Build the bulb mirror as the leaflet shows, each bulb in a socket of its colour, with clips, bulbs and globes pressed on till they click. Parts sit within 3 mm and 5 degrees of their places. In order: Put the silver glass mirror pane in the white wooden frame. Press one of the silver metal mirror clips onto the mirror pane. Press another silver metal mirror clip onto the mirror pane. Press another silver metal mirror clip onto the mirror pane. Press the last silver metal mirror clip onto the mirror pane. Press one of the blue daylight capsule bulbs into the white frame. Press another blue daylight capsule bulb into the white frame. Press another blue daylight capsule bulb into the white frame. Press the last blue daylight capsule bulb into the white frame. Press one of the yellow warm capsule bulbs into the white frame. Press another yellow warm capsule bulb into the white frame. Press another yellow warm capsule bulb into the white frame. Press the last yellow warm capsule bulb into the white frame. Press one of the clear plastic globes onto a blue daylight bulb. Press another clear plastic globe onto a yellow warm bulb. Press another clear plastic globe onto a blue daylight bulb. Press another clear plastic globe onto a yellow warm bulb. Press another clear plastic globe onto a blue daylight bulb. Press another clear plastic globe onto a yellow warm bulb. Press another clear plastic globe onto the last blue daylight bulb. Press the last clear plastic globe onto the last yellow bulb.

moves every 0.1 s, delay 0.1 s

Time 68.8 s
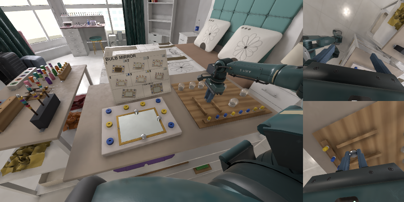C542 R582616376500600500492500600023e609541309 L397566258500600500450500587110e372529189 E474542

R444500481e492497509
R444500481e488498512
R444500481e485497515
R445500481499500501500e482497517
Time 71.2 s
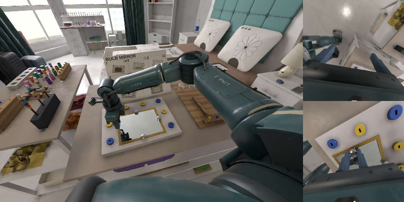C542 R461619336499600501491499600023e533542336 L397566258500600500450500587110e372529189 E474542

hold
R501500500499500500500
hold
hold
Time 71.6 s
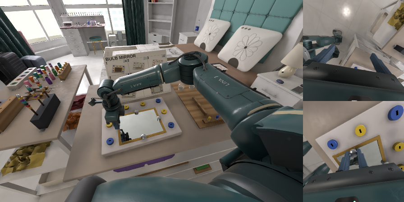C542 R461619336499600500491500600023e533542336 L397566258500600500450500587110e372529189 E474542

hold
R499506501
R499512502
R499514502
R500513502
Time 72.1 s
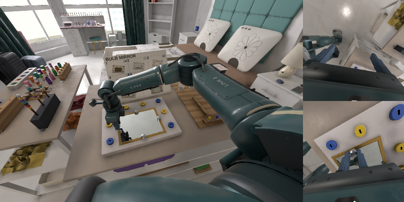C542 R460622336499600500491500600023e532544335 L397566258500600500450500587110e372529189 E474542

R500511501
R500509500
R500507500
hold
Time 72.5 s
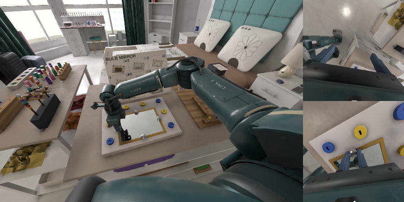C542 R460626337499600500491500600023e532546335 L397566258500600500450500587110e372529189 E474542

hold
R501506500
R502510500
R503513500
R503516500
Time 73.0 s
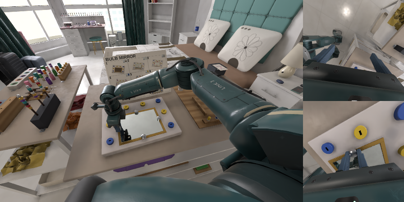C542 R460627337499600500491499600023e531547335 L397566258500600500450500587110e372529189 E474542

R503516500
hold
hold
R502508500
R501502501500500499513e499496500
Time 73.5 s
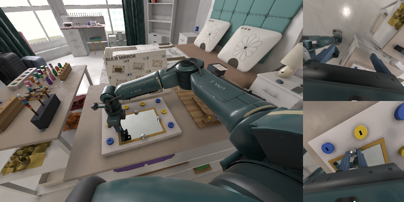C542 R460627337498600500491500600023e531547336 L397566258500600500450500587110e372529189 E474542

R501500501
hold
hold
hold
hold
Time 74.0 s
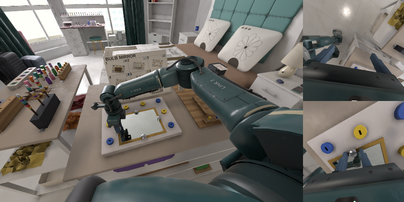C542 R461626337499600500491500600036e531546335 L397565258500600500450500586110e372529189 E474542

R500486499
R504473500500501500500
R523473503500504500500
R544483507500508500494
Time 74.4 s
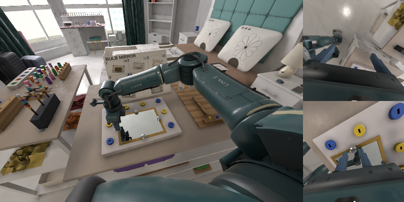C542 R462619337499600500492500600036e533543336 L397565258500600500450500587110e372529189 E474542

R556492508500511500500
R557497509500512500500
R557500508499511499500
R557501509499511499500e554495492
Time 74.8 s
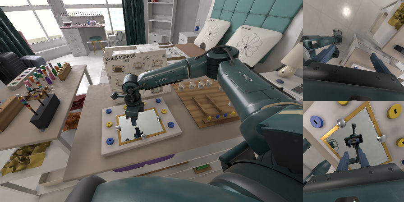C542 R485616340499600501508499600030e554538337 L397565258500600500450500587110e372529189 E474542

R558501509500511499500e553495488
R558500508500511500500e554497483
R557500508500511500500
R558501509500511499500
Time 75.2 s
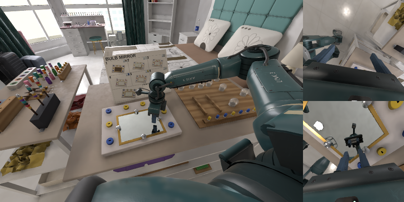C542 R509616343499600500524500597030e577536332 L397565257500600500450500587110e372529189 E474542

R557500509500511499500
R557500508500511499500
R558501509500511499500
R558501509500511499500e537502465
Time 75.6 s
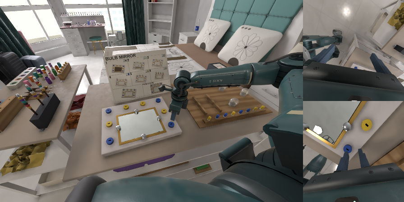C542 R534616346500600501539500592030e597538320 L397565258500600500450500587110e372529189 E474542

R557500509500511500500
R557500509500511500500
R558501508500511499500
R558500508500512499500
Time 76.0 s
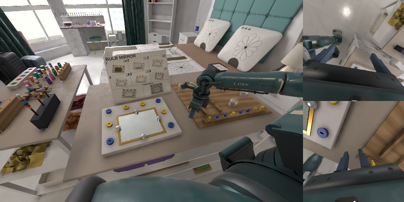C542 R558616350499600500554500584030e612541305 L397566258500600500450500587110e372529189 E474542

R559500509500512500500
R558500509500511500500
R553500508500511499500
R547502507500511499500
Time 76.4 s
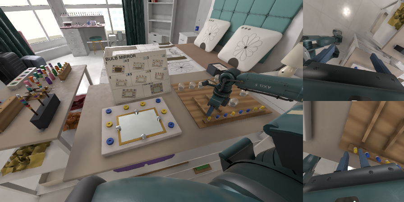C542 R582616353499600500567500574030e620543292 L397565258500600500450500587110e372529189 E474542

R534503505500507500500
R522504503500503500500
R510503502
hold
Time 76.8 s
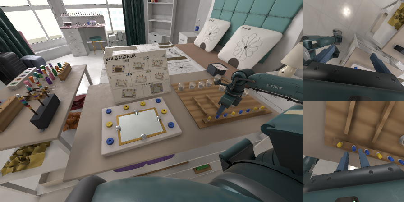C542 R595618354499600500573501568030e622543287 L397565258500600500450500586110e372529189 E474542

hold
hold
hold
R500508500
R500516499
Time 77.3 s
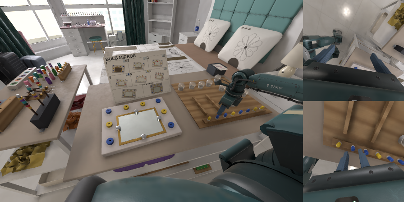C542 R595618354500600500573500568030e622543287 L397565258500600500450500587110e372529189 E474542

R500521499
R499521499
R500519499
R500515499
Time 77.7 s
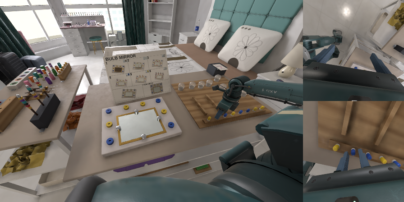C542 R595627354500600500573500568030e621543289 L397565258500600500450500587110e372529189 E474542

R500508499
R500503500
R500500500
R500500500500500499470
hold
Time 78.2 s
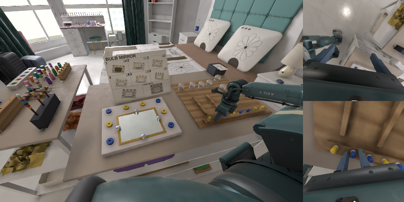C542 R595630354500600500573500568030e620543291 L397565258500600500450500587110e372529189 E474542

hold
hold
hold
hold
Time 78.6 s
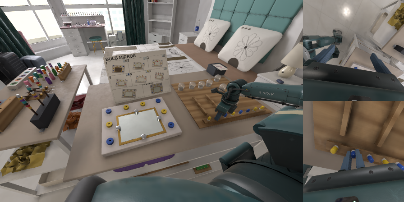C542 R595630354501600500573499568013e620543291 L397565258500600500450500587110e372529189 E474542

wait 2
R500486500e502503493
R498471499e504504488
R488463496e504503489
R474464493
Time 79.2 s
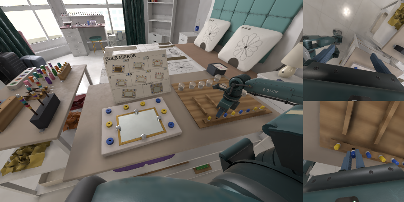C542 R594622353501600500573499568013e621544288 L397565258500600500450500587110e372529189 E474542

R460476490500499500500
R450490487
R444498485499499501500
R444500485499499501500
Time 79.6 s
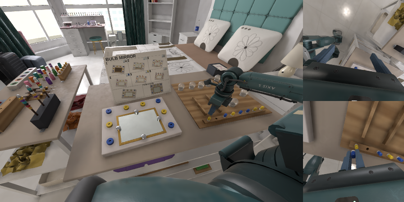C542 R577614349501600501573499569013e621543290 L397566258500600500450500587110e372529189 E474542

R444500485
R444500486
R443500486499499501500
R444500485
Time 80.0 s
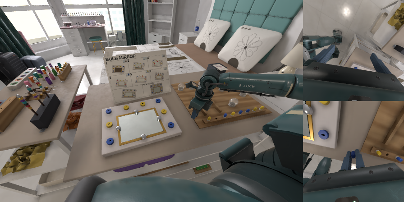C542 R553614343501600500572499569013e615541302 L397566258500600500450500587110e372529189 E474542

R444500485e468492537 Le500500499
R444500485500499501500e461490538
R445500486
R445500485499499501500
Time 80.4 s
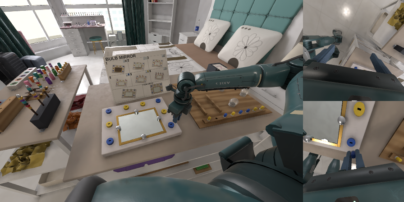C542 R529613338500600500571499571013e601538318 L397565258500600500450500587110e372529189 E474542

R445500485
R444500485
R444500485500499500500
R445499486e444499518
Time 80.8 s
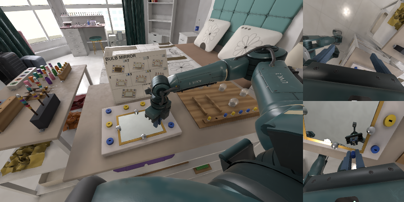C542 R506613332500600500570500571013e580537331 L397565258500600500450500587110e372529189 E474542

R445500485500499501500e442498513
R444500485499499501500
R445499486
R445500486
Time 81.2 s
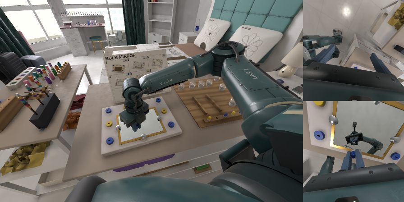C542 R482612326500600500569500572013e556536337 L397565258500600500450500587110e372529189 E474542

R448500487500499501500
R454501488
R463503490
R470505492500499500500
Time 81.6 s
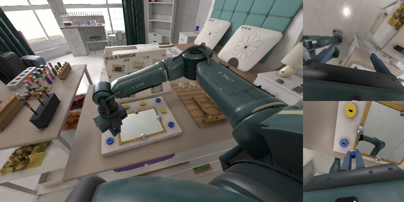C542 R461613321500600500569500573013e534538336 L397565258500600500450500587110e372528189 E474542

R481507496
R491508498
hold
R500502500
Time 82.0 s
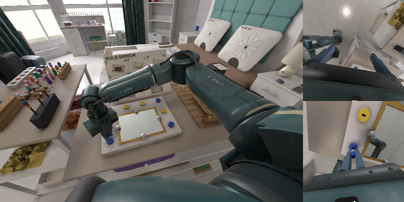C542 R454616319500600500568500573013e525541333 L397565258500600500450500587110e372529189 E474542

hold
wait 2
R499506501
R498512501
R499513501
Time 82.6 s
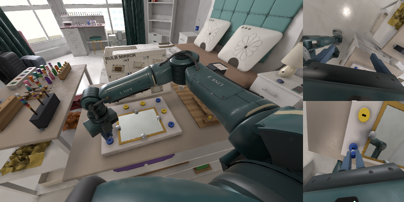C542 R454617319500600500568500573013e525541333 L397565258500600500450500587110e372529189 E474542

R500511500
R499510500
R499509500
R500507501
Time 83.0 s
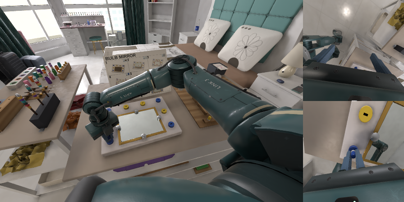C542 R454622319500600500568500573013e524544333 L397565258500600500450500587110e372529189 E474542

hold
hold
R500505501
R501509501
R502513501
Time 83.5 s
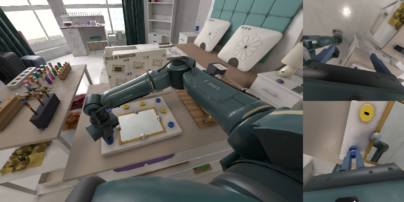C542 R454623319500600500568500574013e524545333 L397565258500600500450500587110e372529189 E474542

R502517501
hold
R502517501
hold
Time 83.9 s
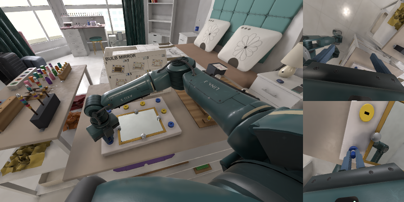C542 R454624320499600501568500574013e524545334 L397565258500600500450500587110e372529190 E474542

hold
R501508501
R500502502499500499515
R499500502
hold
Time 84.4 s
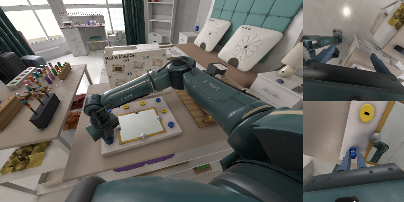C542 R454623319500600500568500574022e524545333 L397565257500600500450500587110e373529189 E474542

hold
hold
hold
R501485499
R505473500500501500500
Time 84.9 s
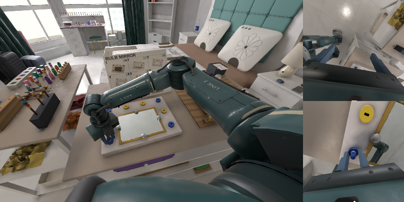C542 R454623320500600500568500574028e524545333 L397564258500600500450500587110e372528189 E474542

R522473506500503501500
R542483511500504500500
R553492514500505500500
R556497515500506500500
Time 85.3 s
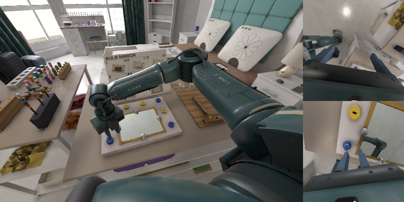C542 R463614322499600500570500571028e534539336 L397565258500600500450500587110e373529189 E474542

R557500515500506499500e558493502
R557500515500506499500e556493497 Le500500500
R556501515500506500500e556496492
R557502515500506500500
